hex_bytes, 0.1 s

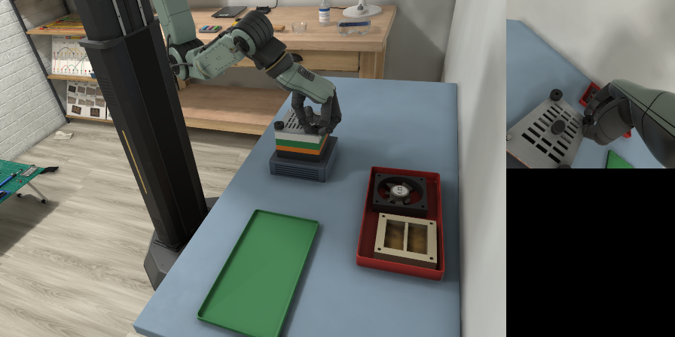R 93 474 780, 0 100 1, 96 0 -29, 16, tips 18 39 148, 30 75 149, 8 74 149, -13 48 79. Camera 623, -7 60 80, 99 12 0

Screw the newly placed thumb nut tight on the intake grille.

8098077FC8007FA9ACFFF8098107F57FE7F17F47FD7F47F6800800800
